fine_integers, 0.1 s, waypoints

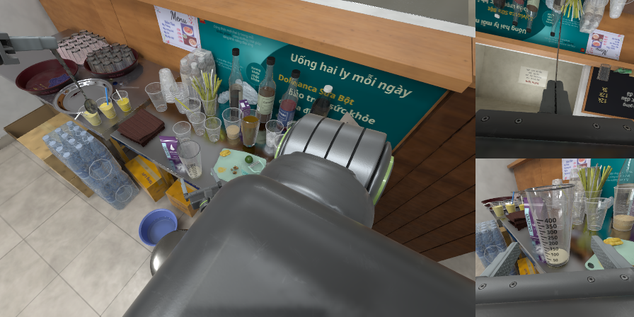R 461 -364 91, 82 -57 -9, -57 -82 0, 110. L 652 -243 601, -2 -94 -34, 99 2 -11, 1. Camera 95 -65 817, 31 -50 -80, -85 -53 0
46147,-36361,9093,19658,-6191,18019,10991,65188,-24263,60105,14084,15513,-11070,51

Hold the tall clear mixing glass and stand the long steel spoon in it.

46514,-36613,9093,19684,-6054,18083,10991,65166,-24302,60007,14026,15506,-11150,45
